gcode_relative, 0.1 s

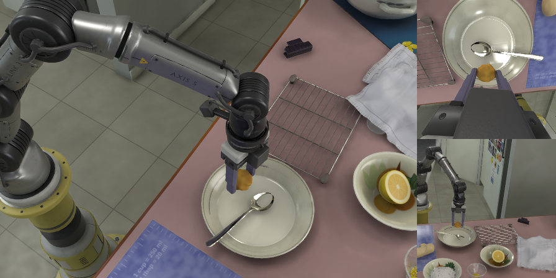R 361 -298 979, 0 0 -100, -98 -21 0, 44. Camera 99 -599 1673, 31 49 -82, 84 -53 -1

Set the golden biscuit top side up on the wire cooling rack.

G91 G1 X8.3 Y1.8 Z1.1 A0.0 B0.0 C0.0 S41.7
